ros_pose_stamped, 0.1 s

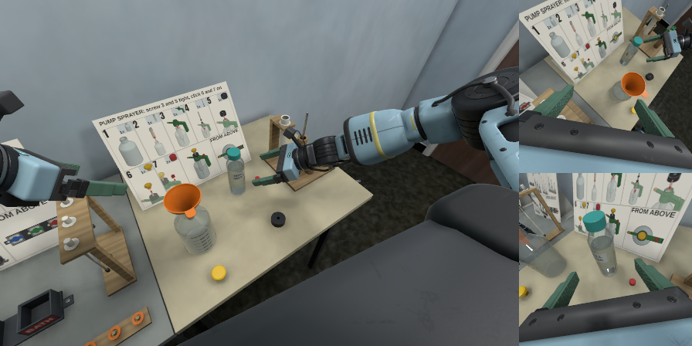R 579 -231 885, 51 70 -50, 81 -59 1, 100. L 507 130 1083, 41 -46 -79, -74 -67 1, 110. Base. Head -24 47. Camera 146 -32 1385, 62 -28 -74, -41 -91 0
right_pose: {position: {x: 0.5787, y: -0.2308, z: 0.8848}, orientation: {x: -0.770, y: -0.396, z: -0.448, w: 0.221}}
right_gripper: {position: 0.1004}
left_pose: {position: {x: 0.5071, y: 0.1296, z: 1.0826}, orientation: {x: 0.866, y: -0.381, z: 0.295, w: 0.136}}
left_gripper: {position: 0.1100}
base: {forward: 0.0000, left: 0.0000, turn_left: 0.000}
head: {pan: -0.422, tilt: 0.829}

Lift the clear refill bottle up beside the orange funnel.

right_pose: {position: {x: 0.5784, y: -0.2304, z: 0.8846}, orientation: {x: -0.772, y: -0.394, z: -0.449, w: 0.219}}
left_pose: {position: {x: 0.5081, y: 0.1306, z: 1.0841}, orientation: {x: 0.865, y: -0.383, z: 0.294, w: 0.136}}
head: {pan: -0.421, tilt: 0.829}
